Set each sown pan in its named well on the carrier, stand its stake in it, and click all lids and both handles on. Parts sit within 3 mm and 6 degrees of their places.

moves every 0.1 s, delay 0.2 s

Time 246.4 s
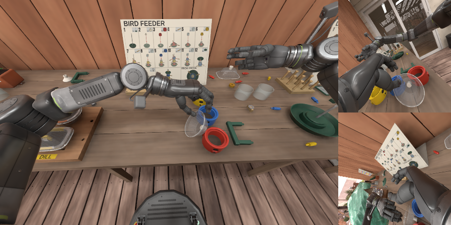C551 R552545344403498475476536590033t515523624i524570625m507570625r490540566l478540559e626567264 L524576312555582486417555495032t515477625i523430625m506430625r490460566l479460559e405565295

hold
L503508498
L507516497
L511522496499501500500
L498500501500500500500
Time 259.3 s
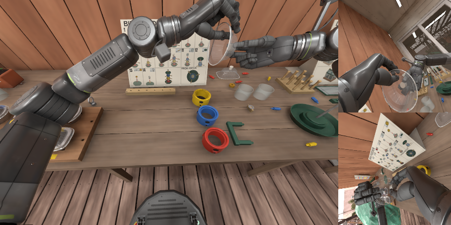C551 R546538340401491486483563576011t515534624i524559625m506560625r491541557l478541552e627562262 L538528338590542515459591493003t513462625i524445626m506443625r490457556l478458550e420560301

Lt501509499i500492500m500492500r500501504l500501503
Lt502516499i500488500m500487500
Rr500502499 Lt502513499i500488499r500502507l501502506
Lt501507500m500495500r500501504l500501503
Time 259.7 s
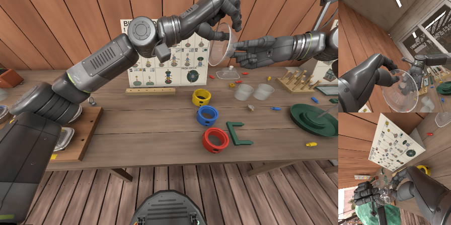C551 R546538340401491486483563576011t515534624i524559625m507560625r490542556l478542551e627562262 L538528338590542515459591493010t513465625i523441626m506439625r490458556l478458551e420560301

Lt500501500i500497500r500500504
Lr500500502l500500502
R504502499t501515495i498492497m499493497 Lr500500502
R511507501 Lr500500502
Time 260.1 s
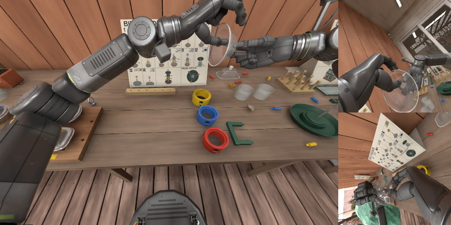C551 R546538340401491486483563576011t515534624i524559625m507560625r490543556l478542551e627562262 L538528338590542515459591493033t515477624i523429625m506429625r490459563l478460556e420560301

R519513502i498491497 Lr500500502l500500502
R523515503 Lr500501501
R522516503 Ll501500501
R520514503e503500493
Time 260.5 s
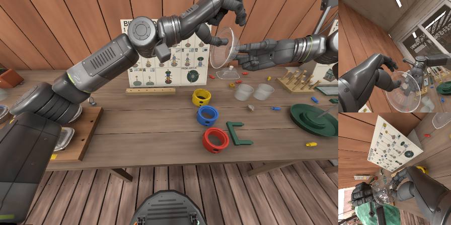C551 R551542341401491486483563576010t515534624i523559625m506560625r490543556l478542551e628563259 L538528338590542515459591493033t515477624i523429626m506429625r490459566l478460559e420560301

R514510501
R507504500
hold
hold
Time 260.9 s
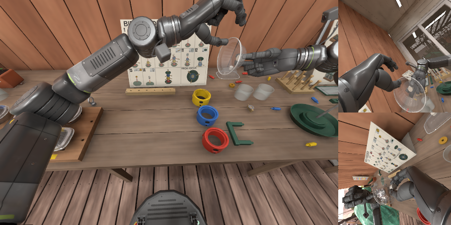C551 R558547342401491486483563576010t515534624i523559625m506560625r490543556l478542551e629563257 L538528338590542515459591493033t515477624i523429626m506429625r490460566l479460559e420560301

hold
L498493498497496502500
R498499498 L497486497495493505500
R492500496502499496500 L495479496492489508500
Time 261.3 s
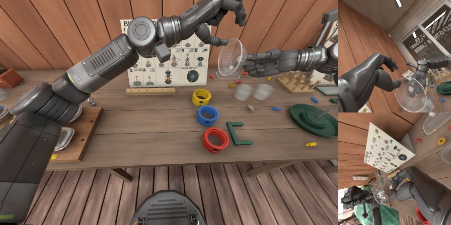C551 R558547342401491486483563576010t515534624i523559625m506560625r490543556l478542551e629563257 L538528338590542515459591493033t515477624i523429626m506429625r490460566l479460559e420560301

R484503494505497492500 L494478496490487510500
R475505493508495488500 L490477497489485511500
R468508492510494486500 L486478498489485511500
R465509491511494484500 L477482497489484511500
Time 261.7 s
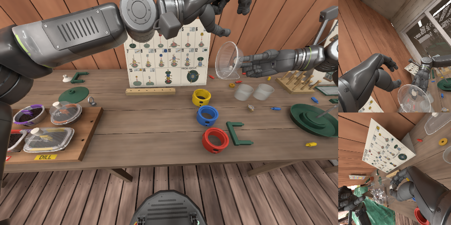C551 R555549341401498483485561578010t515534624i523559625m506560625r490543556l478542551e629563258 L537522338582553522452584476033t515477624i523429626m506429625r490460566l479460559e414533295

R464509490511493483500 L469489496489484511500
R463508490511493483500 L456498494489485511500
R462508490511493483500 L447505492489486511500e485468451
R462509490511493483500 L441512492490487510500e476483459
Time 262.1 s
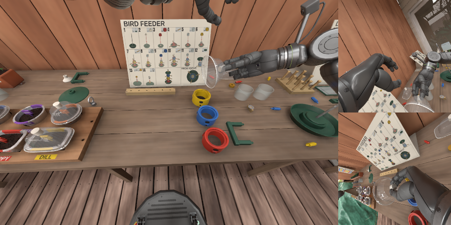C551 R542553338405521476490552585010t515534624i523559625m506560625r490543556l478542551e626563264 L527517337568568528448572454033t515477624i523429626m506429625r490460566l479460559e415501276

R463510490511493483500 L439517492491487510500e470494465
R463509489511493483500 L438518491491488509500e466504471
R463509489512493483500 L441518490491490508500e463513478
R463509489512493483500 L442518490491490508500e459521484
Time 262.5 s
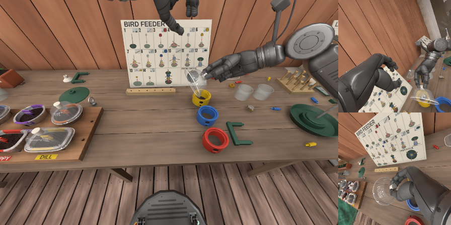C551 R528559334415545472492541591010t515534624i523559625m506560625r490543556l478542551e622561272 L505523335554579529449558437033t515477624i523429626m506429625r490460566l479460559e406492259

R463510489511493483500 L442519491491490509500e458528489
R462510489511493484500 L441519492492489509500e459533492
R462510488511493483500 L441519492492490509500e461537492
R462509488511494483500e470482526 L442518491492490508500e465539493
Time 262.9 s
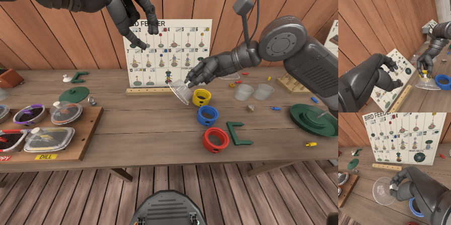C551 R513564330433569474491527596010t515534624i523559625m506560625r490543556l478542551e612556284 L479531331539588526454543422033t515477624i523429626m506429625r490460566l479460559e387503250

R462510488511494483500 L442518491491490508500e468541494
R463510489511493484500 L443518491491490508500e473540494
R463511488511493484500 L442519492491490509500e477539494
R463511488512493483500 L442519492492490509500e481536493
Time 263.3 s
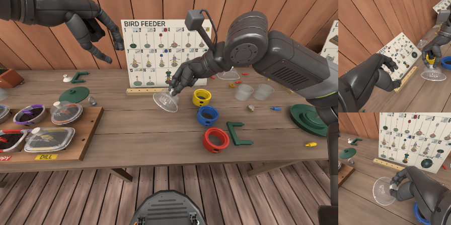C551 R499569326453586480487515598010t515534624i523559625m506560625r490543556l478542551e599549295 L456539328527594520462530412033t515477624i523429626m506429625r490460566l479460559e375518247

R464510488512493483500 L443517492492490509500e484529489
R463511487512493483500 L442518492491489509500e487522486
R464512487511493484500 L443518492491490508500e490519486
R464512488511493484500 L445518493492490508500e491520488
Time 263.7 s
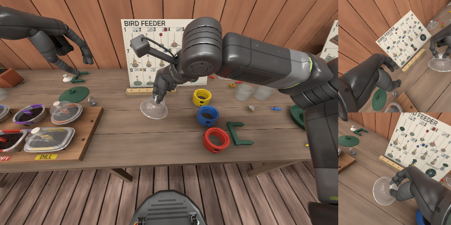C551 R486574322475596491479504598010t515534624i523559625m506560625r490543556l478542551e581542303 L432547325514598512472516405033t515477624i523429626m506429625r490460566l479460559e368531243

R466515489510493484500 L448518493492491508500
R473522491508495488500 L456514494493492507500
R485529493505497493500 L466510495495494506500
R495528497 L482505497497496504500
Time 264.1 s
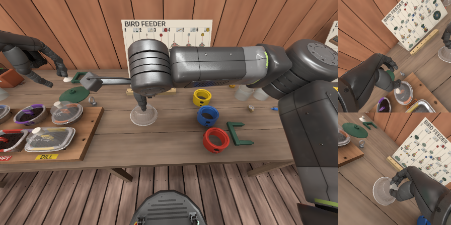C551 R473581319496600502471497596010t515534624i523559625m506560625r490543556l478542551e562537306 L412555322504600503484503401033t515477624i523429626m506429625r490460566l479460559e365538238

R500520498501499500500
R501510499 L501499499
Rt500512496i499493497m500495498
R501500499t500505499i500497499m500498499
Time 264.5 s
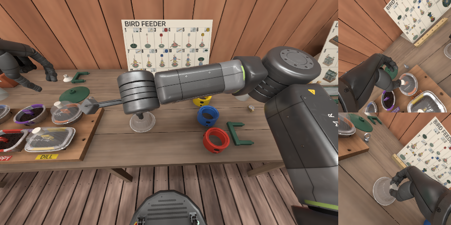C551 R472589318498600504469495595010t515534624i523559625m506560625r490543556l478542551e559541307 L406556322500600500487500401033t515477624i523429626m506429625r490460566l479460559e364539237

Rt500499500i500501500m500501500
Ri500501500m500501500
R501499499t500498500i499502500m500502500
Rt500498500i499502500m500502500
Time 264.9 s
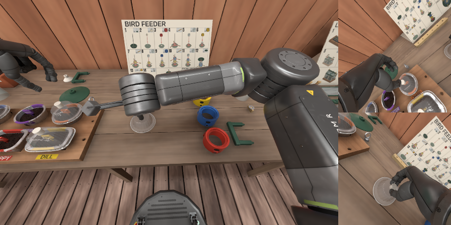C551 R472590319498600504469495595013t514533624i524560626m506561625r490543556l478542551e559542307 L406556322500600500487500401033t515477624i523429626m506429625r490460566l479460559e364539237

Rt500494500i500506500m500505500r500499501l500500501
Rt500490500i500509500m500508500r500498504l500499504
Rm500506500l501497504
Rt501496500i500504500r500498506l500499504
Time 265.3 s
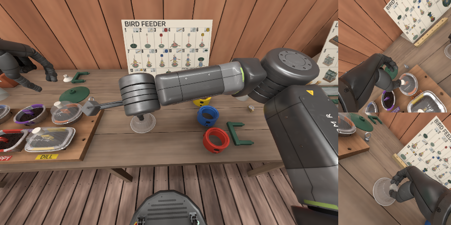C551 R472590318498600504469495595024t514527624i523566625m506567625r490542557l478541552e559542307 L406556322500600500487500401033t515477624i523429626m506429625r490460566l479460559e364539237

Rr500500504l500500502
Rr500500504l500500502
Rr500500502l501500502
R501499499r500500502
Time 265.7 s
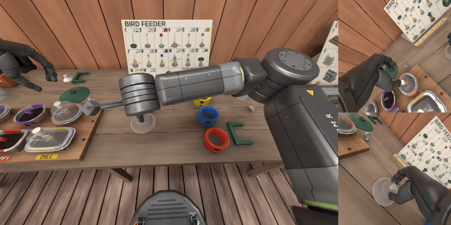C551 R472590318498600504469495595032t515523624i523570625m506570625r490541563l478540556e559542307 L406556322500600500487500401033t515477624i523429626m506429625r490460566l479460559e364539237

Rr500500502l501500502
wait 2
Rl500499501
R503499499 L502498499
L503498499
R503500500
hold
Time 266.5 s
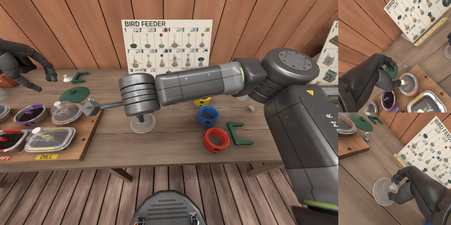C551 R472590318498600504469495595032t515523624i523570625m506570625r490541566l479539559e560542307 L406556322500600500487500401033t515477624i523429626m506429625r490460566l479460559e364539237

Rt499500501
R501499499
R501496499 L500500497500501500500
R501485499 L499504488500504500500
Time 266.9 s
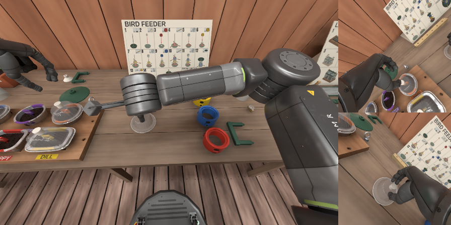C551 R472590319498600504469495595032t515523624i523570625m506570625r490541566l478539559e560542307 L407556322500600500487500401033t515477624i523429626m506429625r490460566l479460559e364539237

R501474499e500484497 L497509476500508500500
R501468499e500481496 L494515462500512500500
R501472498e499484496 L492519455500515500500
R501482499 L493520453500517500500
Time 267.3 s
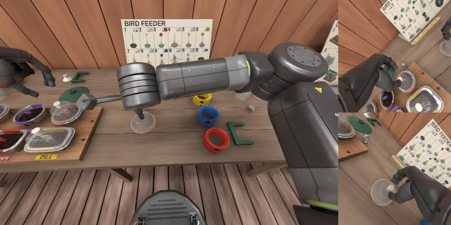C551 R472582318498600504469495595032t515523625i523570625m506570625r490541566l478539559e560537306 L405559314500600500478500402033t515477624i523429626m506429625r490460566l479460559e362545230

L494519456500516500500
L495516464500513500500
L496511474499509500500
L498505486499505500500
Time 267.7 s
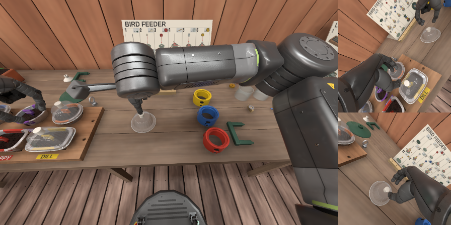C551 R473578319498600504469495595032t515523625i523570625m506570625r490541566l478539559e560535306 L403567299500600501460501408033t515477624i523429626m506429625r490460566l479460559e361557220

L500501494
L501499498
hold
hold
L501508499
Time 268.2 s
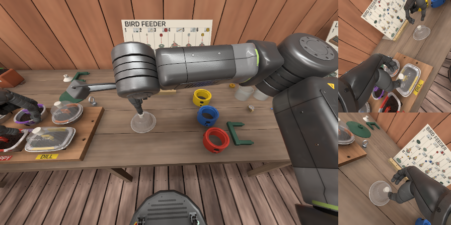C551 R473578319498600504469495595032t515523625i523570625m506570625r490541566l478539559e560535306 L402569294500600500454500411033t515477624i523429626m506429625r490460566l479460559e361562215

L501517499
L501522498
L501519499
L501512499
hold
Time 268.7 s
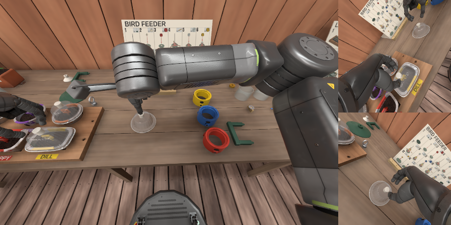C551 R473578319498600504469495595032t515523625i523570625m506570625r490541566l478539559e560535306 L402575294500600500454500411033t515477624i523429626m506429625r490460566l479460559e362564212

hold
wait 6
L501499499500499501500t500496500i500505500m500505500
hold
L501500499t500496500m500505500
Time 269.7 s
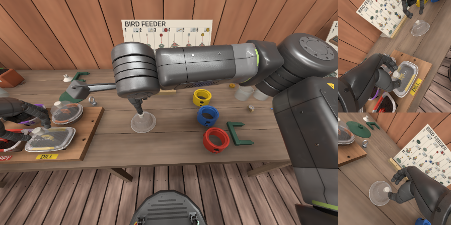C551 R473578319498600504469495595032t515523625i523570625m506570625r490541566l478539559e560535306 L401578294500600500455500411033t515477624i523430626m506429625r490460566l479460559e362566211

L501501499t500496499i500503499m500502499
Lt500499500i500503500m500502500
Lt500497500i500505500m501505500
Lm501504500
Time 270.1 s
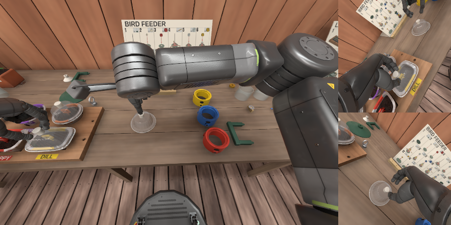C551 R473578319498600504469495595032t515523625i523570625m506570625r490541566l478539559e560535306 L401578294500600500455500411023t515472624i523435625m506435625r490460566l479460559e362566211

Lt500497500i500506500m500505500
Lt500497500i500506500m500505500
Lt500496500i500501499m500505500
Lt500499500i500502499m500501500
